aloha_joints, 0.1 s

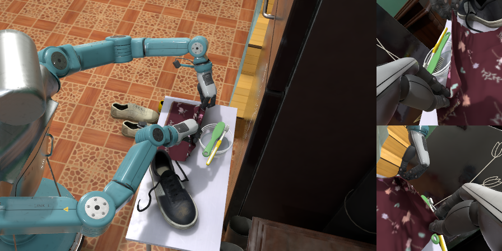R joints 98 -14 -90 68 -151 46 -123, 610 262 720, 26 26 -93, 65 66 37, 0, tips 15 40 125, 22 49 125, 6 49 126. L joints 61 58 -21 70 89 -78 -55, 617 457 677, 0 0 -100, -67 75 0, 0, tips 14 -38 125, 22 -48 125, 4 -48 126. Torso joints 61. Camera 698 -523 1807, -8 61 -79, 97 22 6
[1.071, 1.008, -0.360, 1.229, 1.548, -1.368, -0.955, 0.00, 0.014, -0.038, 0.125, 0.022, -0.048, 0.125, 0.004, -0.048, 0.126, 1.714, -0.241, -1.566, 1.191, -2.634, 0.795, -2.150, 0.00, 0.015, 0.040, 0.125, 0.022, 0.049, 0.125, 0.006, 0.049, 0.126, 0.061]

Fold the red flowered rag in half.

[1.092, 0.981, -0.377, 1.176, 1.548, -1.394, -1.046, 0.00, 0.017, -0.066, 0.113, 0.018, -0.032, 0.117, 0.005, -0.039, 0.120, 1.668, -0.266, -1.587, 1.206, -2.717, 0.866, -2.065, 0.00, 0.018, 0.066, 0.114, 0.019, 0.031, 0.117, 0.005, 0.039, 0.121, 0.061]
